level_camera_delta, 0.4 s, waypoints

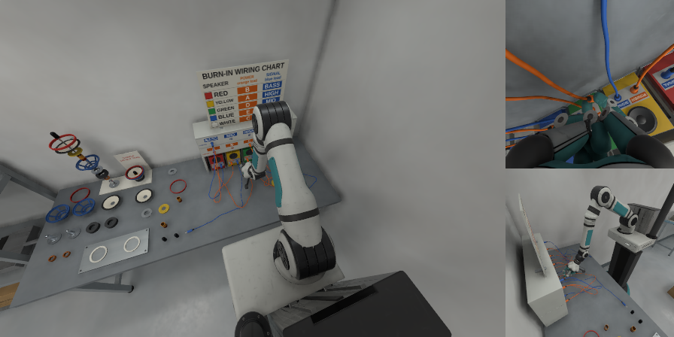R -40 881 659, -26 75 61, -32 -67 67, 29, tips 0 41 58, -14 9 69, 11 7 142, -11 7 142, 11 0 74. Base. Camera 918, 0 80 61, 100 0 0

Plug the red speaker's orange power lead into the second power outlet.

R473415483503508489485t500497522i520489455m490497495r509498497l485505446
